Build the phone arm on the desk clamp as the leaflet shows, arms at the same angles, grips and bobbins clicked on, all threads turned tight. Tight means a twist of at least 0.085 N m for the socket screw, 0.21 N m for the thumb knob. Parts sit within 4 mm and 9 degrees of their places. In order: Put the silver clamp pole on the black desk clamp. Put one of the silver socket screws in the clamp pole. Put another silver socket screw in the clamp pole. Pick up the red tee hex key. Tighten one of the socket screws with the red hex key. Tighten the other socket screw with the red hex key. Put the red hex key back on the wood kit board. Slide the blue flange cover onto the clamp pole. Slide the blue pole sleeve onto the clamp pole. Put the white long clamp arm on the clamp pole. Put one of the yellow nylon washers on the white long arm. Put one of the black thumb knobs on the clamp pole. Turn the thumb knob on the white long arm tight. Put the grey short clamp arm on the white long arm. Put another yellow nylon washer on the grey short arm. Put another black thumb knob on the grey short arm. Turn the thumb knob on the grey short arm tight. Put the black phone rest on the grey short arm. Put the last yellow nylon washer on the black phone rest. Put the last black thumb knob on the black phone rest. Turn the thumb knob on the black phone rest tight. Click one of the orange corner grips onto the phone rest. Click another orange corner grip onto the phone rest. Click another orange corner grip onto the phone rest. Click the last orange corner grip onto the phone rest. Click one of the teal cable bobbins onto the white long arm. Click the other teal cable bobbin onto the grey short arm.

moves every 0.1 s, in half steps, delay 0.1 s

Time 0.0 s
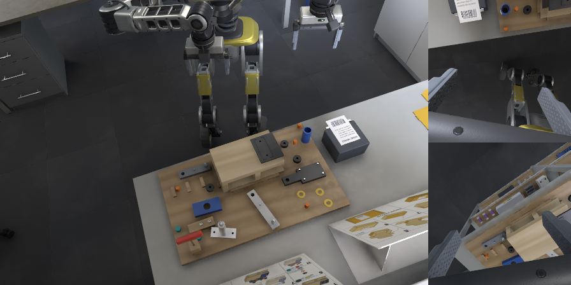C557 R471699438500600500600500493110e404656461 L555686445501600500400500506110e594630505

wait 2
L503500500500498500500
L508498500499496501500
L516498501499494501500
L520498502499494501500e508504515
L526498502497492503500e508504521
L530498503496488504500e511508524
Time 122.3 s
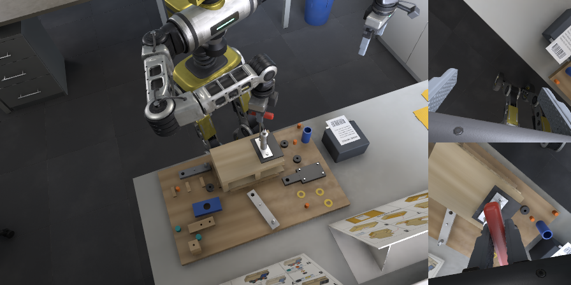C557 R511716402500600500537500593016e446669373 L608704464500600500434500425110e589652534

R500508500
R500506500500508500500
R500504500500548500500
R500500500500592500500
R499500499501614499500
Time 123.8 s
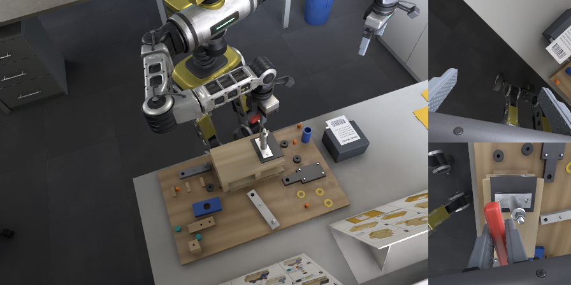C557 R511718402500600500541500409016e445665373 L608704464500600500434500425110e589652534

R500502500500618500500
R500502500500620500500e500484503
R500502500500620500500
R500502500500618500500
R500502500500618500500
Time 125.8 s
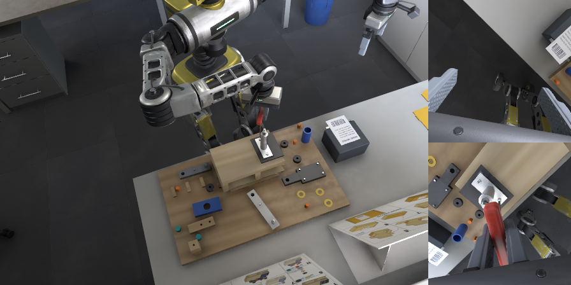C557 R511716402500600500401500517016e445660374 L608704464500600500434500425110e589652534

R500500500499386499500
R500500500499386499500
R500500500500388500500
R500500500501388501500
R500500500500388500500e503506500
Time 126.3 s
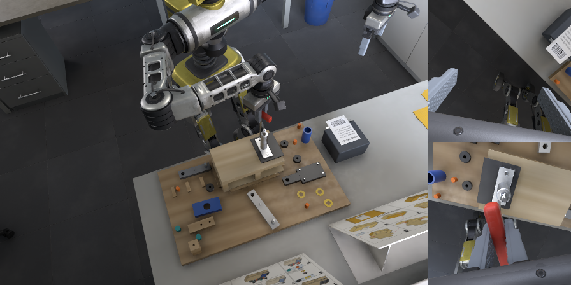C557 R511716402500600500436500423016e445663374 L608704464500600500434500425110e589652534

R500500500500386500500
R500500500500386500500
R500500500500388500500
R500500500500388500500
R500500500500386500500
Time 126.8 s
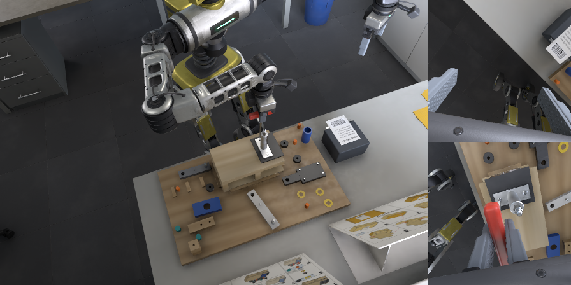C557 R511716402500600500526500403016e445665373 L608704464500600500434500425110e589652534

R500500500500386500500e500504500
R500500500500388500500
R500498500501388501500
R500500500501388501500
R500500500500388500500
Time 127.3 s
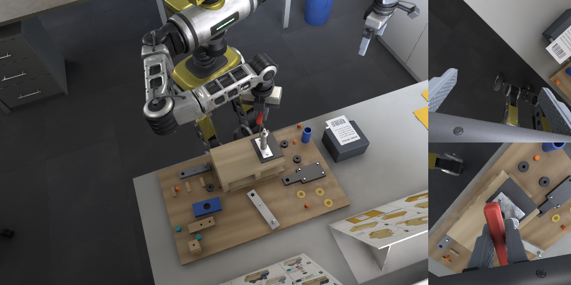C557 R511716402500600500599500485016e445668373 L608704464500600500434500425110e589652534

R500500500500386500500e499504499
R500500500500386500500
R500500500500388500500
R500500500500396500500
R500500500500434500500
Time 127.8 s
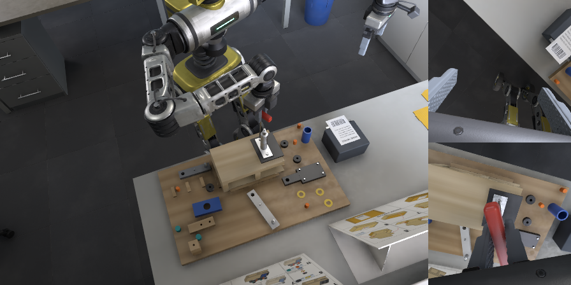C557 R511716402500600500570500571016e446670373 L608704464500600500434500425110e589652534

R500500500500474500500
hold
hold
R500502500
R500504500
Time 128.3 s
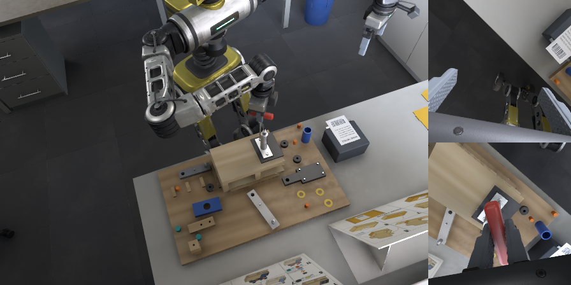C557 R511716402500600500536500593016e446670373 L608704464500600500434500425110e589652534

R500506500
R500506500
R500506500
R500504500
hold
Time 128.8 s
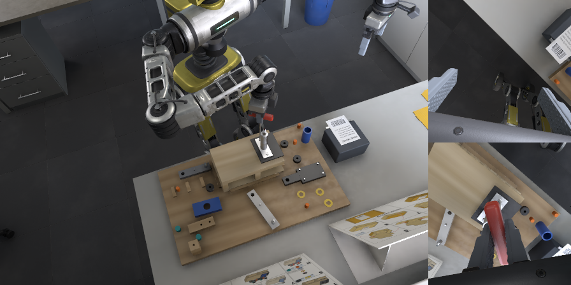C557 R511717402500600500536500593016e446671373 L608704464500600500434500425110e589652534

hold
R500500500500550500500
R500500500500598500500e497488500
R500502500500616500500
R500502500500618500500
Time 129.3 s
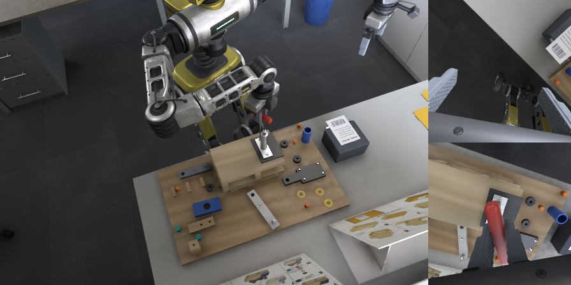C557 R511718402500600500574500567016e446670373 L608704464500600500434500425110e589652534

R499502501500620500500
R499502501500620500500
R500502500500618500500
R500502500501618501500e497488500
R500502500501618501500
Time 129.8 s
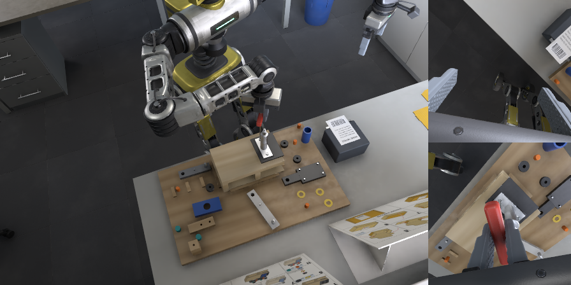C557 R511718402500600500593500464016e445669373 L608704464500600500434500425110e589652534

R500502500500620500500
R499500501500620500500
R500500500500618500500
R500500500500618500500
R500500500501618501500e499488501
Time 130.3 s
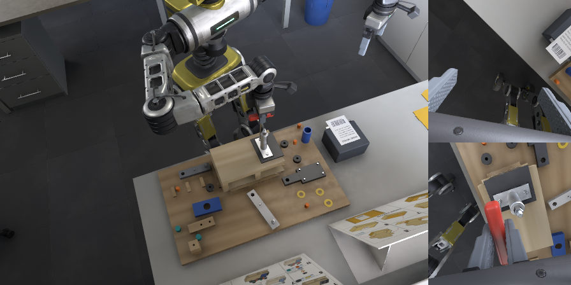C557 R511718402500600500509500400016e445667373 L608704464500600500434500425110e589652534

R500502500500618500500
R500502500500620500500
R499502501500620500500
R500500500500618500500
R500500500501618501500e499486501
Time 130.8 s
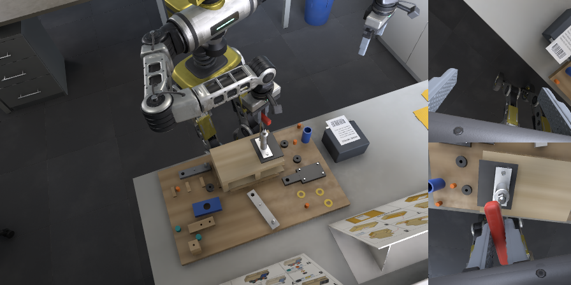C557 R511718402501600500415501448016e445664373 L608704464500600500434500425110e589652534

R500500500501620501500
R500500500500618500500
R500500500500618500500
R500500500500620500500
R500500500500610500500e499478504
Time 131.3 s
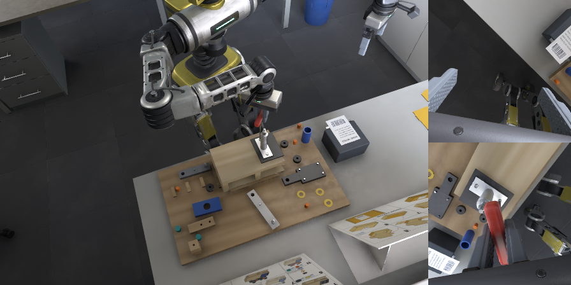C557 R511718402500600500415501553016e444661374 L608704464500600500434500425110e589652534

R500498500500564500500
R500492500500512500500
R500486500500472500500
R500480500500448500500
R500488500500422500500
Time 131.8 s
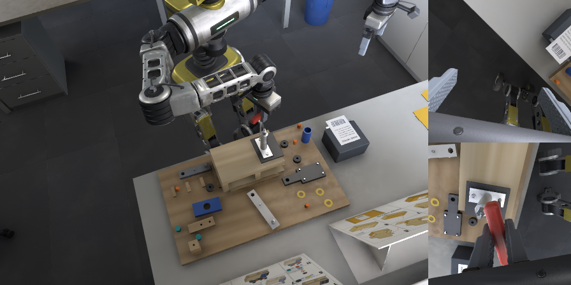C557 R511716402500600500431501572016e444658375 L608704464500600500434500425110e589652534

R500496500500400500500
R500502500500390500500
R500500500500388500500e501508499
R500500500500388500500
R500500500500388500500
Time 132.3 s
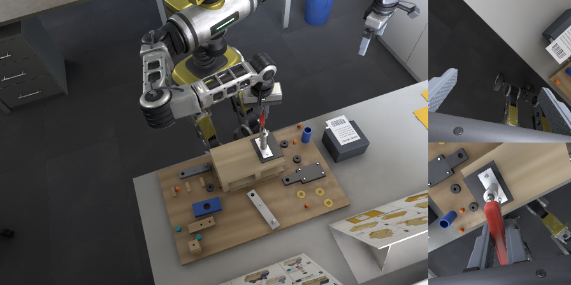C557 R511715402500600500401500486016e444661374 L608704464500600500434500425110e589652534

R500500500500388500500
R500500500500388500500
R500500500500388500500e503506500
R500500500500386500500
R500498500500386500500
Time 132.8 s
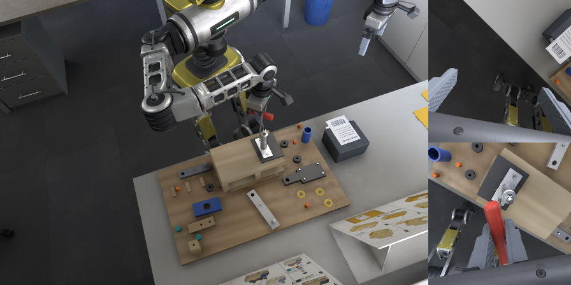C557 R511715402500600500463500407016e445664374 L608704464500600500434500425110e589652534

R500500500500388500500
R500500500500388500500
R500500500500386500500
R500500500500386500500e499504499
R500500500500388500500
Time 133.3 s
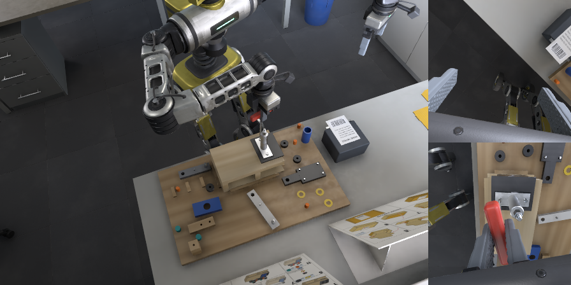C557 R511715402500600500563500422016e445667373 L608704464500600500434500425110e589652534

R500500500500388500500
R500500500501388501500
R500500500500386500500
R500500500500386500500
R500500500500388500500e500502500
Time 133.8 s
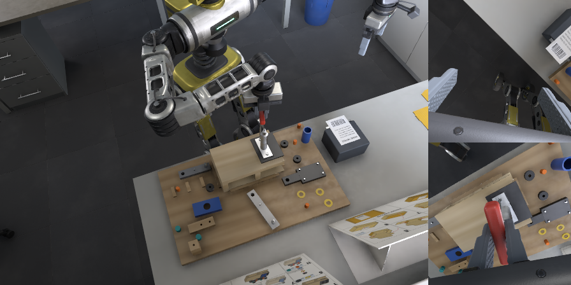C557 R511715402500600500599500516016e446669373 L608704464500600500434500425110e589652534

R500500500500388500500
R500500500500388500500
R500500500500394500500
R500500500500434500500
R500500500499476501500
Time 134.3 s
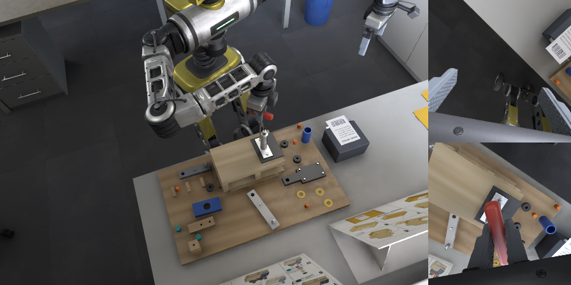C557 R511715402500600500541500591016e446671373 L608704464500600500434500425110e589652534

hold
R500498500500500500500
R500500500
R500504500
R501508501500498500500
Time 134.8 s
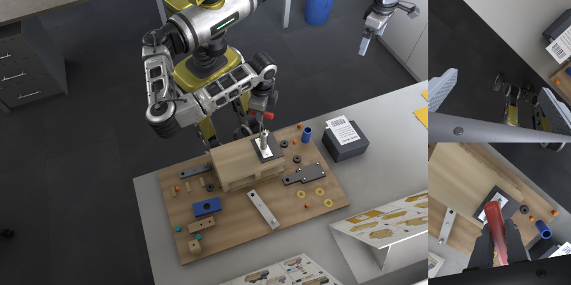C557 R511715402500600500537500593016e446671373 L608704464500600500434500425110e589652534

R501508501
R501510501
R500508500
R500506500500508500500
R500504500501550499500
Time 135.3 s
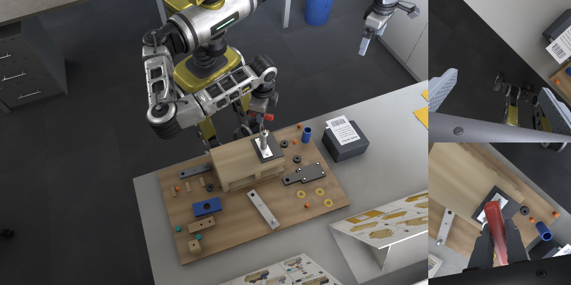C557 R511717402500600499537501593016e446672373 L608704464500600500434500425110e589652534

R500502500501594499500
R500502500501614499500e497492500
R500502500501618499500
R499502501500618500500
R500502500500618500500
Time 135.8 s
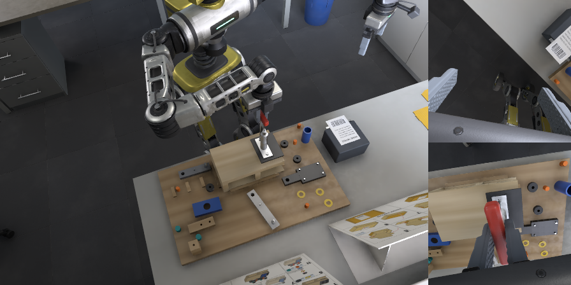C557 R511718402500600500596500529016e446671373 L608704464500600500434500425110e589651534

R500502500500618500500e497490500
R500502500501618499500
R500502500501620499500
R500500500500620500500
R500500500500618500500
